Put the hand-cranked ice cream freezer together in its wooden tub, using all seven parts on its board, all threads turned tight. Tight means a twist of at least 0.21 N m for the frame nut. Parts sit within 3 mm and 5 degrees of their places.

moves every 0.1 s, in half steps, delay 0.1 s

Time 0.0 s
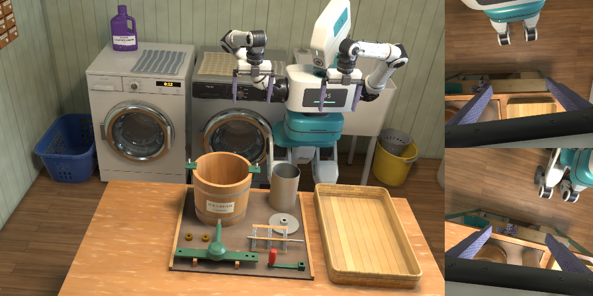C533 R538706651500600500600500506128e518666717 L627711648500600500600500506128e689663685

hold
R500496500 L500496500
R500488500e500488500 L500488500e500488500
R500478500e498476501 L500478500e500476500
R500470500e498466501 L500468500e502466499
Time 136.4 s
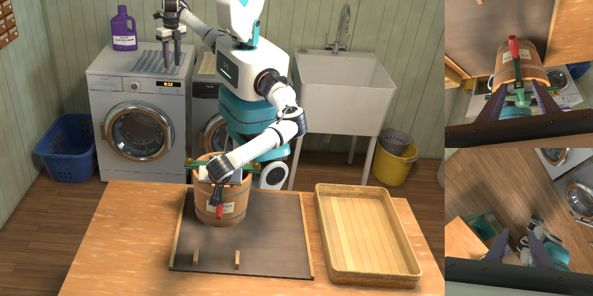C533 R453691702500600500574500568046e452647773 L508723539504573568400500506060e561666542

L501438504484500499500
L501438514478500502500
L501450517477500503500
L501466514483500501500
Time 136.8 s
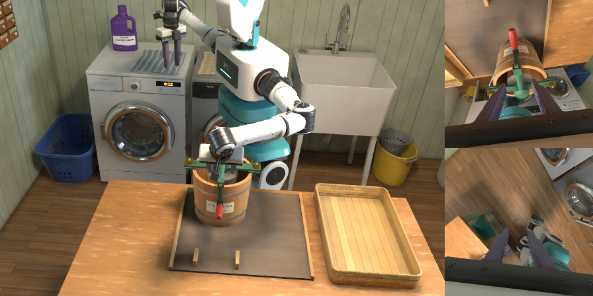C533 R453691702500600500574500568046e452647773 L508710541503583556400500506060e569663543

L501480507492500499500
L500492503497500500500
hold
hold
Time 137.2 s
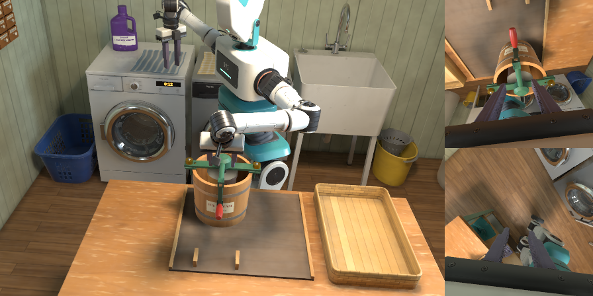C533 R453691702500600500574500568046e452647773 L508707542503585552400500506060e570662543

hold
hold
hold
hold
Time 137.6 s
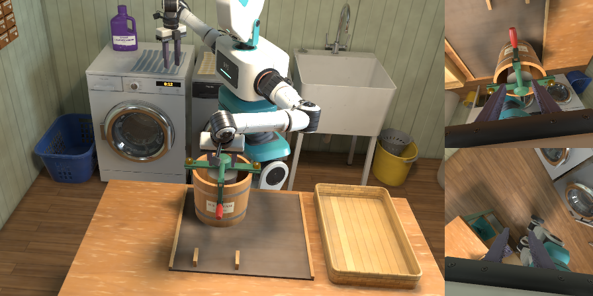C533 R453691702500600500574500568046e452647773 L508707542503585553400500506060e570662543

hold
hold
hold
hold
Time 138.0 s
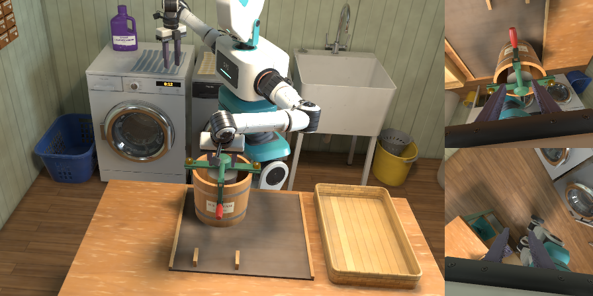C533 R453691702500600500574500568046e452647773 L508707542503585553400500506060e570662543

done
